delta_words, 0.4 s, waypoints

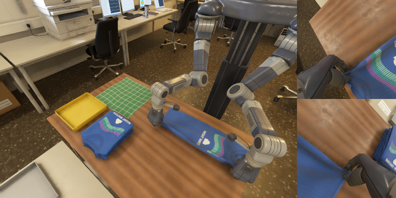R 79 674 537, 34 84 43, -52 55 -66, 0, tips 16 42 122, 21 57 125, 4 56 124, -13 52 122, -27 54 109. L 405 675 276, 34 84 42, 53 -54 65, 0, tips 16 -41 123, 21 -57 125, 5 -56 125, -12 -52 122, -27 -54 110. Base. Camera 1514, 1 68 73, 100 -1 0

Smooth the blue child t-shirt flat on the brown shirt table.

R left 4 down 10 near 4 tipaway 0t500510496i500493497m500498499r500501500l500500500 L left 4 down 10 near 4 tipaway 0 open 1t501489495i499509497m499502498r500499500l500500500 B500500500
